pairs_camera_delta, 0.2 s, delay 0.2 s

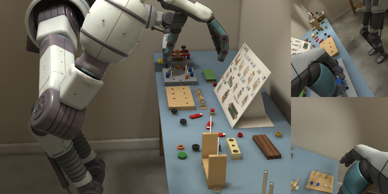R 131 -122 1063, 5 90 43, 97 7 -24, 119, tips 21 -14 152, 30 130 154, 6 130 155. L 125 -200 2337, 3 90 43, -2 -42 91, 11, tips 21 -42 153, 34 -73 154, 9 -74 154. Base. Camera 1696, -3 -91 -42

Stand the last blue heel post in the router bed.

R: position x=+0 y=+0 z=+0 thumb thumb_x=+0 thumb_y=+0 thumb_z=+0 index index_x=+0 index_y=+0 index_z=+0 middle middle_x=+0 middle_y=+0 middle_z=+0 | L: position x=+0 y=+10 z=+5 grip=-11 thumb thumb_x=-1 thumb_y=-7 thumb_z=-2 index index_x=+0 index_y=+1 index_z=+0 middle middle_x=+0 middle_y=+5 middle_z=-2 | base forward=+0 left=+0 turn_left=+0.0
